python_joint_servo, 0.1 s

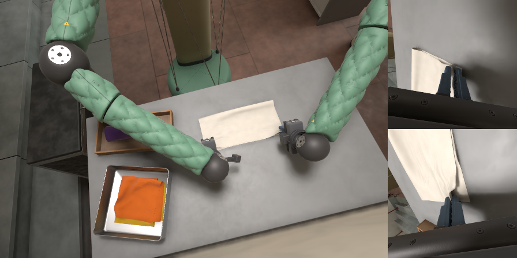R joints 84 22 -111 71 118 -89 -45, 797 -85 19, -57 1 -82, 82 -2 -57, 2. L joints 86 30 -115 73 -64 91 -54, 804 213 19, -57 2 -82, 82 -2 -57, 8. Torso joints 720. Base. Camera 1028 -109 830, -36 -2 -93, 21 97 -10
right.servo_j([1.469, 0.382, -1.945, 1.241, 2.067, -1.557, -0.782])
right.gripper.move(0.002)
left.servo_j([1.504, 0.522, -2.004, 1.268, -1.111, 1.583, -0.940])
left.gripper.move(0.008)
torso.move(0.720)
base.move(0.000, 0.000, 0.000)

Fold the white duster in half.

right.servo_j([1.472, 0.382, -1.942, 1.238, 2.069, -1.564, -0.783])
right.gripper.move(0.024)
left.servo_j([1.508, 0.522, -2.002, 1.268, -1.108, 1.588, -0.939])
left.gripper.move(0.024)
